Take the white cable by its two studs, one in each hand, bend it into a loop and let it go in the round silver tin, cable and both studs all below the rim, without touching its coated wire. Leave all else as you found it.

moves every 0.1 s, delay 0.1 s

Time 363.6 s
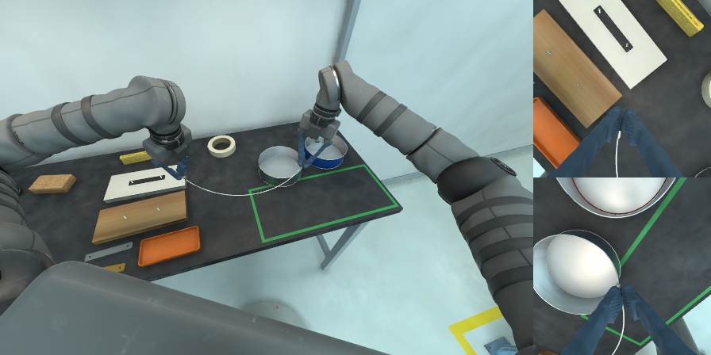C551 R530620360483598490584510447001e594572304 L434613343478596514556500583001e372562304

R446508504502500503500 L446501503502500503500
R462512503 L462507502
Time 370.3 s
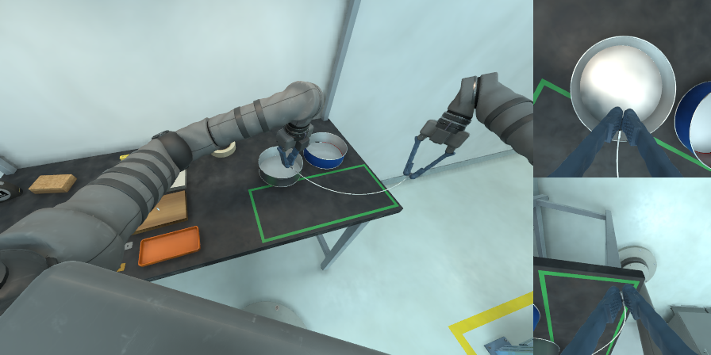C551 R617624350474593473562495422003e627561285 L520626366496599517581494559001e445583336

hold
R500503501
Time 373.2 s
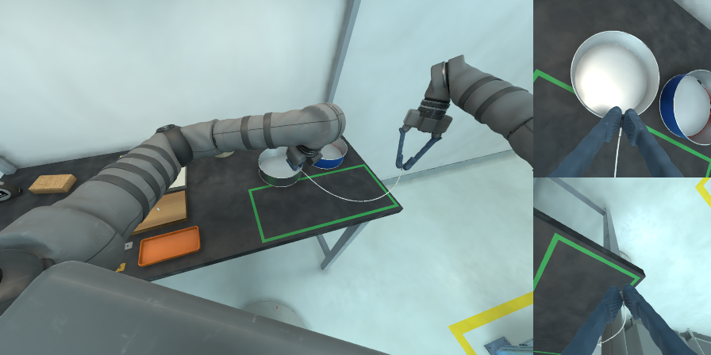C551 R609617355490593464590493457003e615553295 L527620359496590543582479553003e448579337

R459502520499456500500 L502495488499514500500
R457502520500456500500 L497495494500517499500
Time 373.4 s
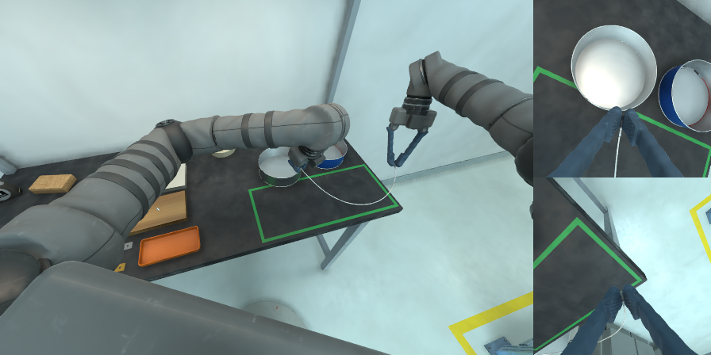C551 R603617358500593462598492481003e609551299 L528618356498591542585479549003e448577338

R456501518501456501500 L491494503500520499500
R453500516503456502500 L487492512501522498500
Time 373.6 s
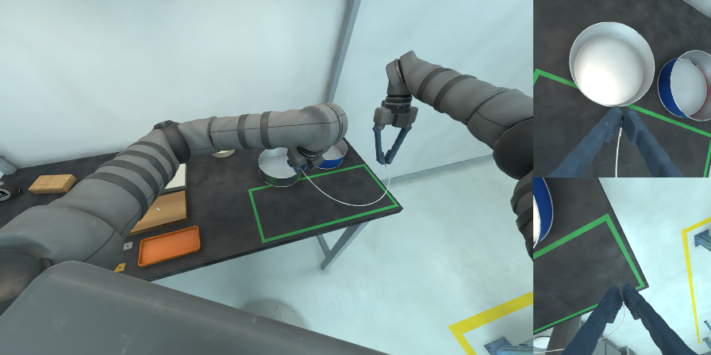C551 R596617361509592463600492505003e602550303 L528618354502591542589479541003e446578338

R448499513505457504500e491497504 L486490519501524497500
R442498510507457506500 L485488523501526496500e468530486
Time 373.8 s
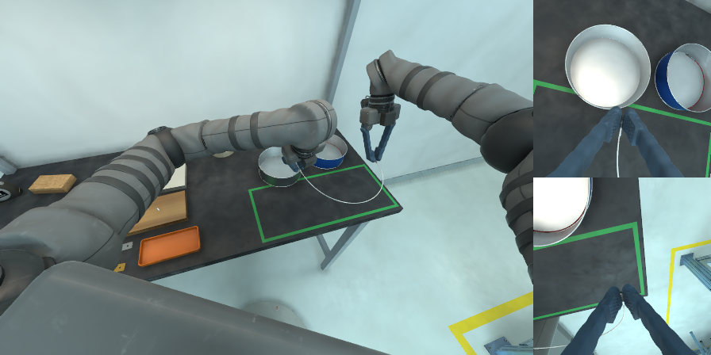C551 R589617364518593467595493530003e598549305 L526616356508591541593478530003e442582336

R439496507508458508500 L483487525501527496500e468529485
R439495503507458509500 L480487527501529495500
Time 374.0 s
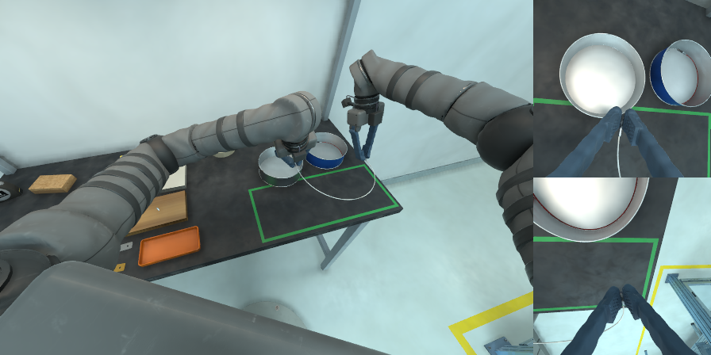C551 R580617366522594475585494552003e597548305 L524615359516590540596476516003e436586334

R441493499505458508500 L474488529501530495500
R444492496504457507500 L470488532500530495500
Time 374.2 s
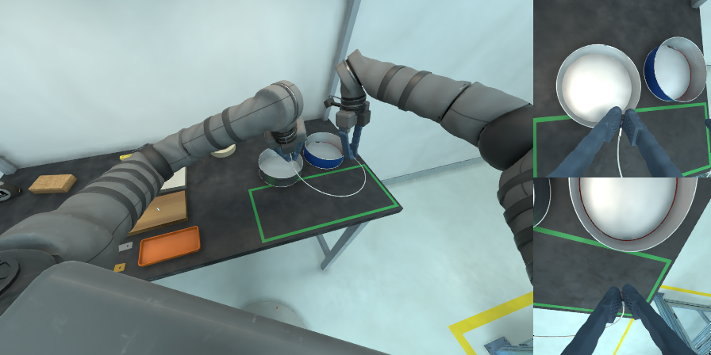C551 R570617366523596485571494570003e598548305 L521612363524590536597474501003e431591332

R447493494502456505500 L469490532500530496500
R449494494501456503500 L470492530500529497500
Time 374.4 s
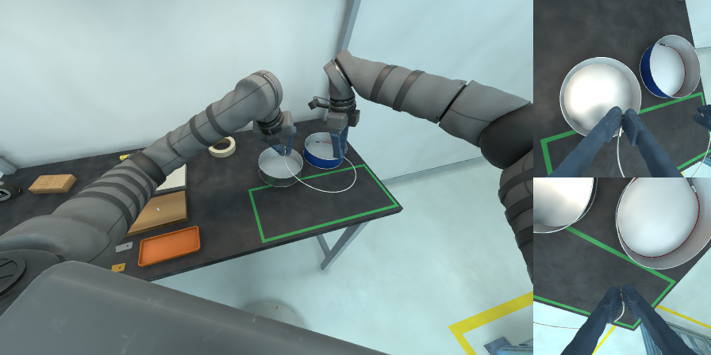C551 R561615366522597493552495585003e597547305 L517611368532589531595471485003e425593329

R449497495499456500500 L476496527500527498500e489504494
R449499497499457497500 L481498524501525499500
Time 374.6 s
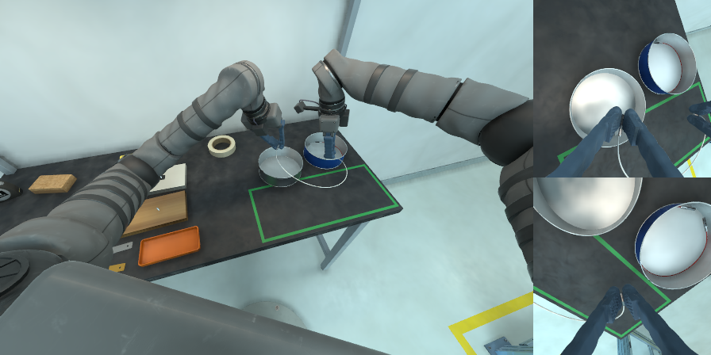C551 R552614365521598499529495596003e596546305 L512609373539589525590469470003e421594328

R451500498500457494500e470493509 L488500521501522500500
R453499500501457493500e470492508 L492499517501519501500
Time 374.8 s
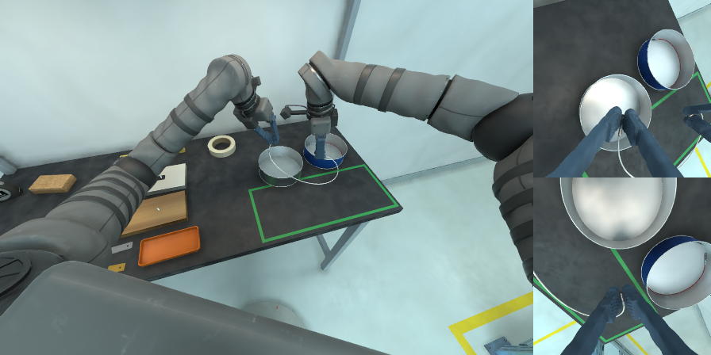C551 R544614364522598504505495600003e592544307 L508609377543588519585469457003e420595327

R457498502503457492500e473491506 L497499512502516502500
R460497505504457491500e477490504 L500500509503513503500
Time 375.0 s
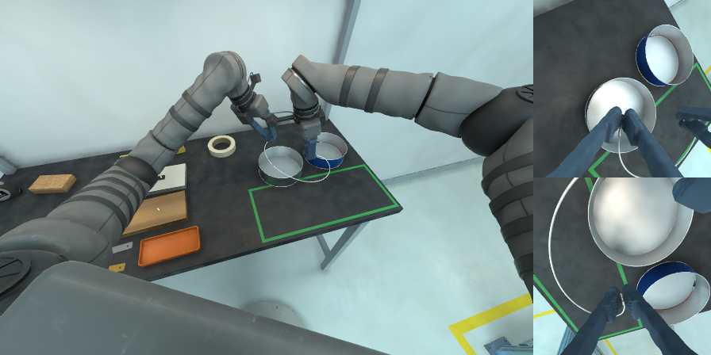C551 R536614364524597510480495598003e587543308 L507609380544588514579469447003e421594328

R465497505505457492500e485491502 L502501506504511504500
R470497506505457493500e494492500 L504500504504509505500
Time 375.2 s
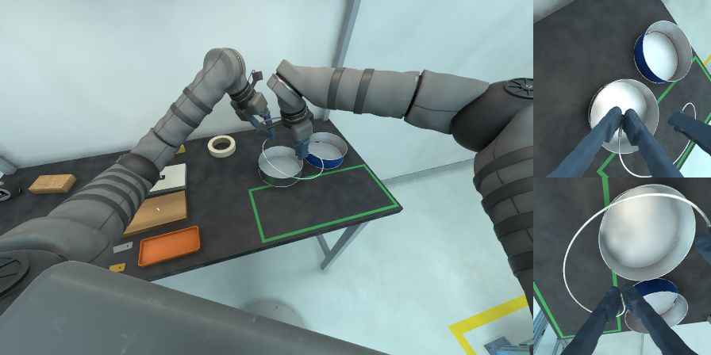C551 R529614365525595518457495590003e583541309 L506609382544589512575471441003e422593329

R476498505505456494500e505495498 L505501502504507504500
R481500503505457496500 L505502501504504504500
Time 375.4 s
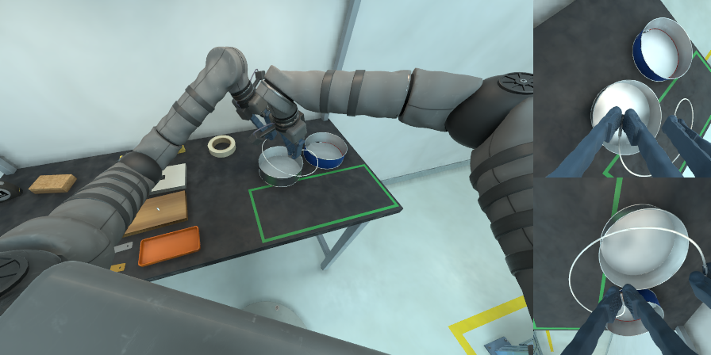C551 R524613366524593526436495577003e581540309 L507609383543590511572474436003e424593329

R486502502505459497500 L505505501503502503500
R489503501504462498500 L505506500502501503500
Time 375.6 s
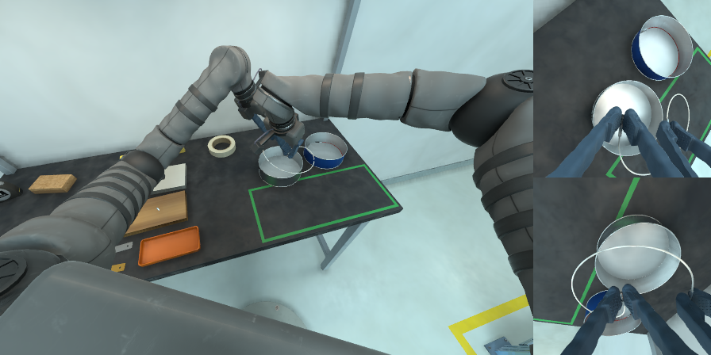C551 R521613367520592534419495559003e582539309 L508609383541590512571477433003e425592330

R492504501503468499500 L505506500502501502500
R494504500503474500500 L504505500
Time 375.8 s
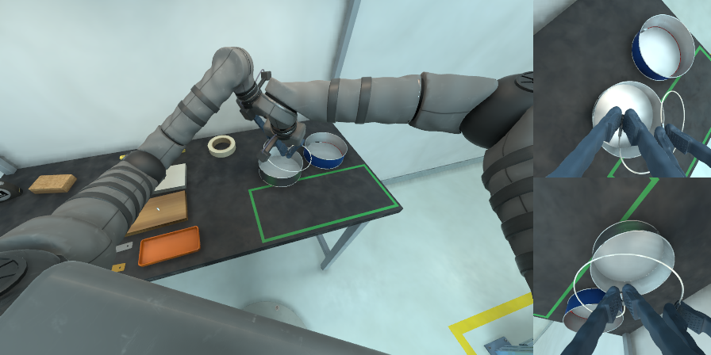C551 R519613367513591540408495539003e586539308 L509610383540591513571479432003e426593330

R497503500502483500500
L501502500
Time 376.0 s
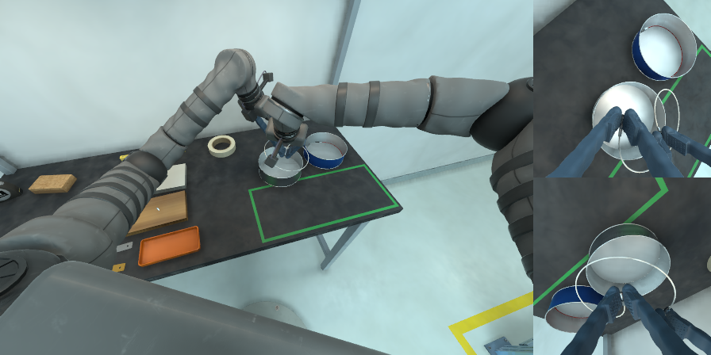C551 R518614367506590543403495524003e589540307 L509611383539591514570480432003e427593330

R499501500500496500500
hold
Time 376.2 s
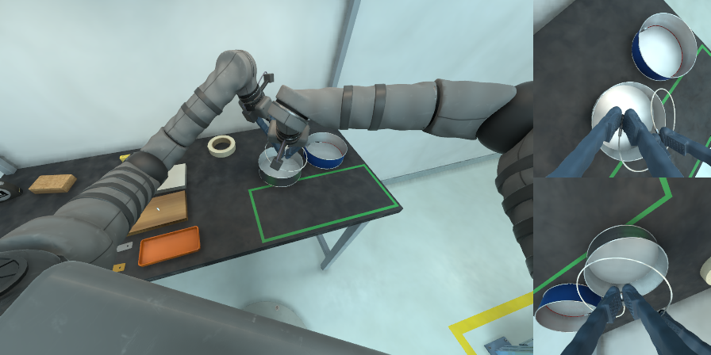C551 R517614367503589545402495517003e591541306 L510611383539591514570481432003e427593330

R500500500
hold
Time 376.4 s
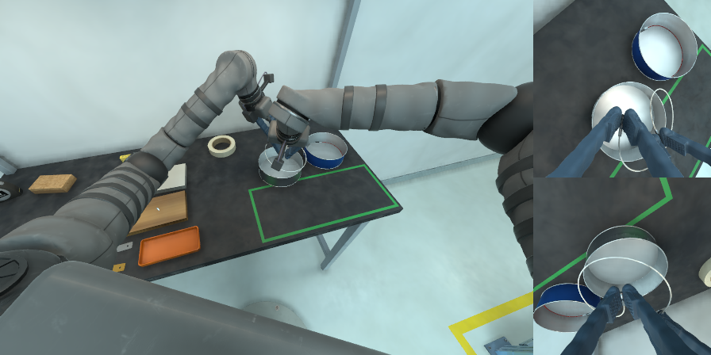C551 R517614367503589545401495516003e591541306 L510611383539591514570481432003e427593330

hold
hold
R496503502499495500500 L497503501500500501500
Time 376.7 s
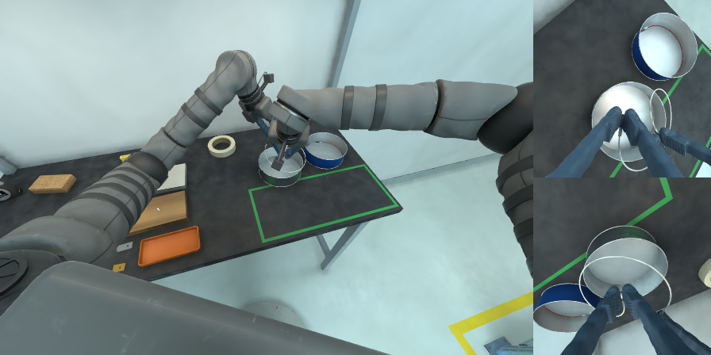C551 R517614367503590544401495516003e591541306 L510611383539591514570481432003e427593330

R492507504498489500500 L493507503501500502500
R487512506498484500500 L490512504501500503500
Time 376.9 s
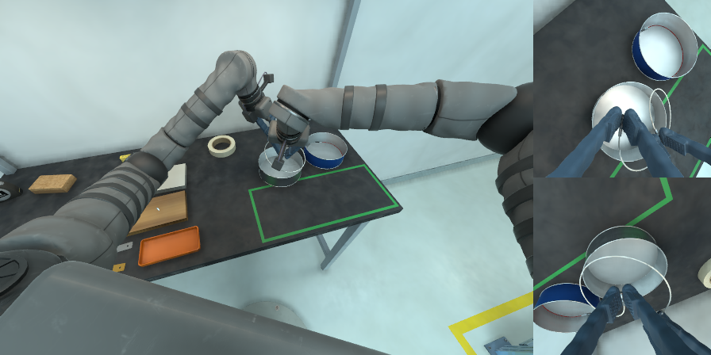C551 R517615367501590544401495513003e591541306 L509612383538591514571481432003e427593330

R486515507498482500500 L490515505
R489519505499483501500e503519501 L492518504502500502500
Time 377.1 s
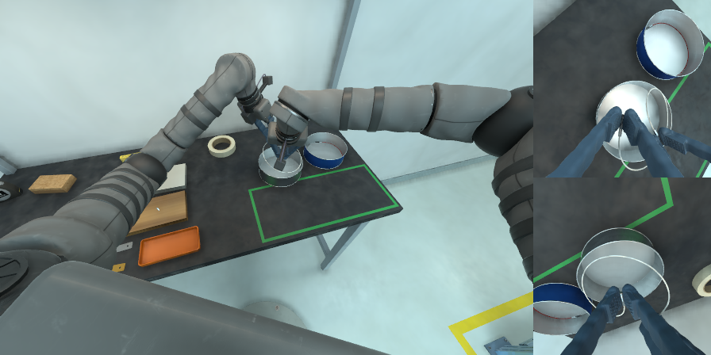C551 R515617368498590543400495504003e591542307 L507614384537592515571483432003e426594329

R493522502500486501500e505521500 L495521502502500502500
R497523499500490501500 L499523499502500502500
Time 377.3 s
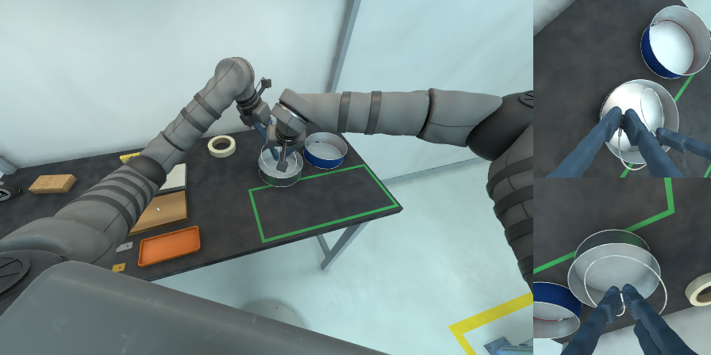C551 R513620369493591541400495494003e591545307 L506617385536592516571484431003e426595329

R501524497500493500500 L501524497
R503523495500495500500 L504524495501500501500
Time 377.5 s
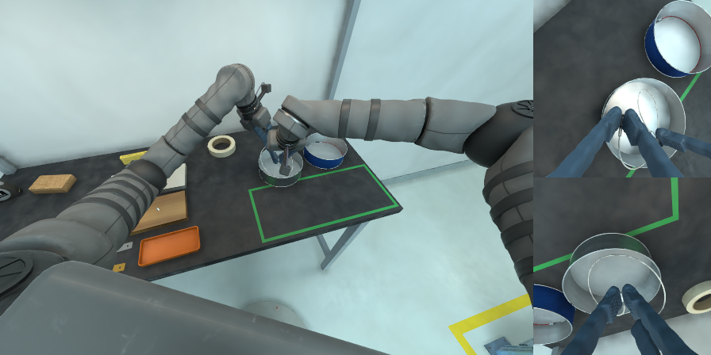C551 R512624369491591541401495489003e592548307 L506620385535592517571485431003e425597327

R504524494499496500500 L505523494
R504523494498496500500 L505522493e504516490
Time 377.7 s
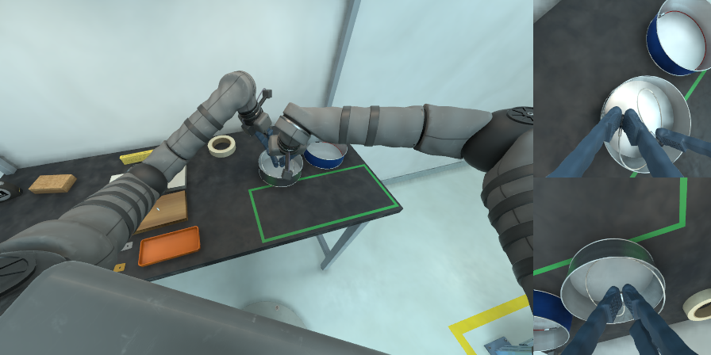C551 R513628368490591541401495486003e593551307 L507624384535592517571486431003e426600326

R504524494496497499500 L504521494
R503522495495497499500 L503519495
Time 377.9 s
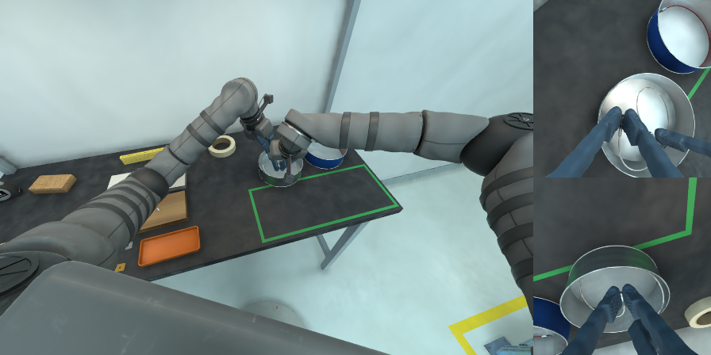C551 R513631367489591539401495484003e594553306 L507628383534592517571486431003e426602325

R501520497495498499500 L501517497
R500516498496498499500 L501513497
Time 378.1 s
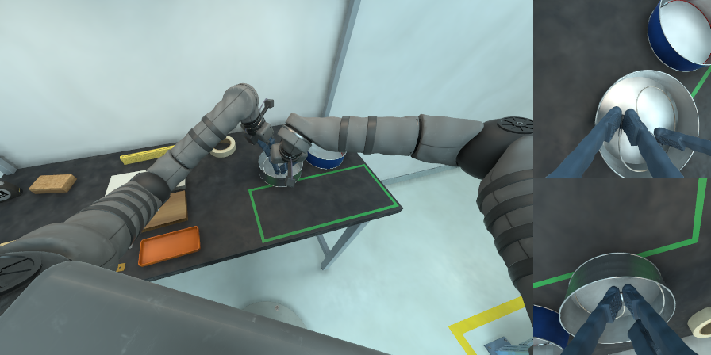C551 R514635366489592536402495483003e594555306 L508631382534592517571486431003e426605323

R499513499496498499500 L500510499500500500512
L500506499
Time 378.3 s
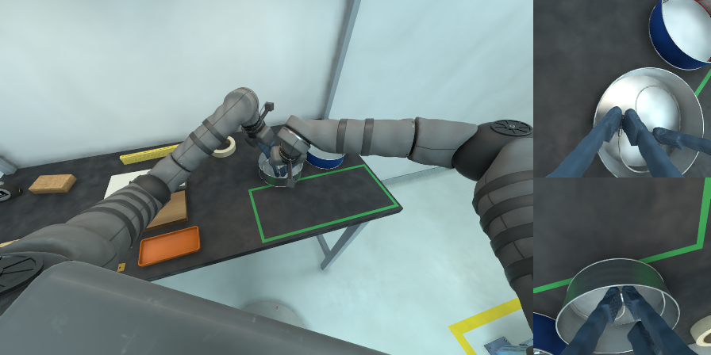C551 R514638366489593534402495482003e593556307 L508633382534592517571486431003e426606322

hold
hold
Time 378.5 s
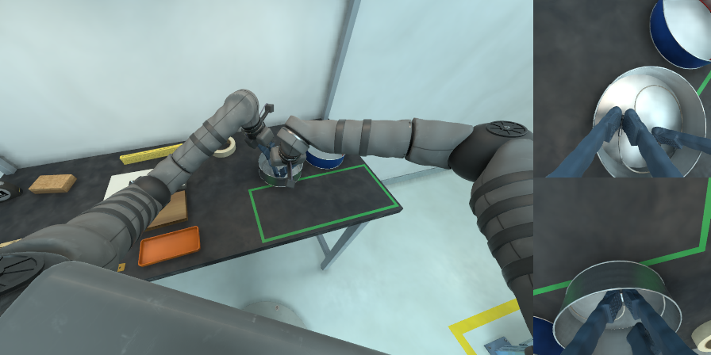C551 R514639366489594532402495481003e592557307 L508634382534592517571486431003e426607322

hold
hold
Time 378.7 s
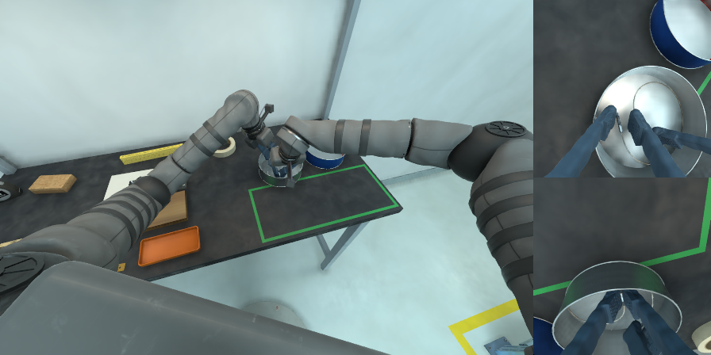C551 R514639366489594532402495481003e592557307 L508634382534592517571486431018e426607321

hold
hold
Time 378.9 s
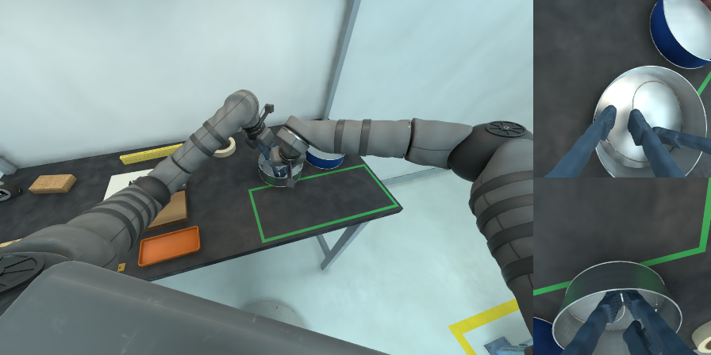C551 R514639366489594532402495481003e592557307 L508634382534592517571486431018e426607321

L501500501
L504499503
L507497506
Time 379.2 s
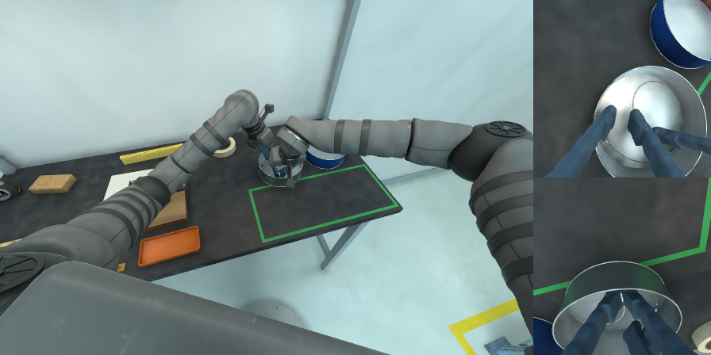C551 R514639366489594532402495481003e592557307 L508634382534592517571486431018e426607321

L511495508
L514494510
